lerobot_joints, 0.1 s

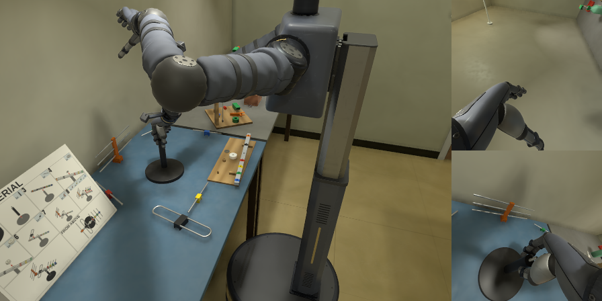R joints 59 -5 -88 74 25 -100 112, 522 81 139, 0 1 -100, 83 -56 -1, 17, tips 15 30 124, 24 62 126, 6 62 125, -10 43 56, -22 42 51. L joints 117 70 -101 127 56 -26 10, 548 165 545, 79 -10 -61, -26 84 -48, 96, tips 15 12 123, 21 -106 124, 4 -106 125, -13 -107 122, -28 -104 102. Torso joints 831. Camera -51 993 792, 27 -79 -55, -95 -32 0
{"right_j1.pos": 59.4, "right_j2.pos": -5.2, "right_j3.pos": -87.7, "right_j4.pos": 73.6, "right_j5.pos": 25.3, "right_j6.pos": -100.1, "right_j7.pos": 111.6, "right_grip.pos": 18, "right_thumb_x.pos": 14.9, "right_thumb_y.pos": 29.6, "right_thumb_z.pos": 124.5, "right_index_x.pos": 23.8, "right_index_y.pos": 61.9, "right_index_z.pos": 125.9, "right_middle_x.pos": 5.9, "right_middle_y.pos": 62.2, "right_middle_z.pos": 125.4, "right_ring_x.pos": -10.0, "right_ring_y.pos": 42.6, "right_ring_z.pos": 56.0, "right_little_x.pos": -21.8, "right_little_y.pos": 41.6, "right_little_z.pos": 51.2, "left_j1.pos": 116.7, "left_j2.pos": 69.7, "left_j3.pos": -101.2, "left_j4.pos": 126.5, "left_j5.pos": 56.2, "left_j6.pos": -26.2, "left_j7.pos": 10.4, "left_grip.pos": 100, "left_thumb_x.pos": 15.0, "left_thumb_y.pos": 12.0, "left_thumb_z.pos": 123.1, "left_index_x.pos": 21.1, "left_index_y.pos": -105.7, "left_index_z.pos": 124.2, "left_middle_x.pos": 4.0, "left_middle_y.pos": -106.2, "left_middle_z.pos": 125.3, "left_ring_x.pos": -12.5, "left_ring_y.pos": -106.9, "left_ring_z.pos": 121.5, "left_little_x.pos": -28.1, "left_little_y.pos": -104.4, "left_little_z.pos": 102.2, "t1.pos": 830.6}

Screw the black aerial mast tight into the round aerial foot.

{"right_j1.pos": 58.7, "right_j2.pos": -10.5, "right_j3.pos": -85.1, "right_j4.pos": 64.7, "right_j5.pos": 26.7, "right_j6.pos": -106.5, "right_j7.pos": 121.1, "right_grip.pos": 21, "right_thumb_x.pos": 14.8, "right_thumb_y.pos": 27.5, "right_thumb_z.pos": 124.5, "right_index_x.pos": 23.8, "right_index_y.pos": 63.9, "right_index_z.pos": 125.8, "right_middle_x.pos": 6.5, "right_middle_y.pos": 64.2, "right_middle_z.pos": 125.4, "right_ring_x.pos": -10.1, "right_ring_y.pos": 42.0, "right_ring_z.pos": 55.9, "right_little_x.pos": -21.2, "right_little_y.pos": 41.1, "right_little_z.pos": 51.6, "left_j1.pos": 116.4, "left_j2.pos": 69.5, "left_j3.pos": -101.0, "left_j4.pos": 126.6, "left_j5.pos": 55.6, "left_j6.pos": -26.3, "left_j7.pos": 10.9, "left_grip.pos": 100, "left_thumb_x.pos": 15.0, "left_thumb_y.pos": 12.0, "left_thumb_z.pos": 123.1, "left_index_x.pos": 21.1, "left_index_y.pos": -105.6, "left_index_z.pos": 124.2, "left_middle_x.pos": 3.9, "left_middle_y.pos": -106.2, "left_middle_z.pos": 125.3, "left_ring_x.pos": -12.6, "left_ring_y.pos": -106.9, "left_ring_z.pos": 121.5, "left_little_x.pos": -28.2, "left_little_y.pos": -104.4, "left_little_z.pos": 102.2, "t1.pos": 831.5}
